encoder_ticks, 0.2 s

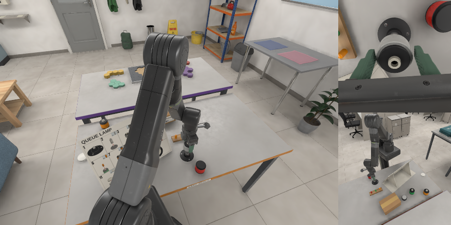R joints 53 53 96 0 31 53, 283 -404 107, -1 0 -100, -96 27 1, 65. Torso joints 528. Base. Head -31 43. Camera -98 -46 834, 62 -38 -68, -52 -85 0
2649,2653,3141,2043,2400,2655,65,528,0,0,2048,1690,2537

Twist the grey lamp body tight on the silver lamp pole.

2649,2654,3141,2041,2398,2356,65,528,0,0,2048,1690,2537
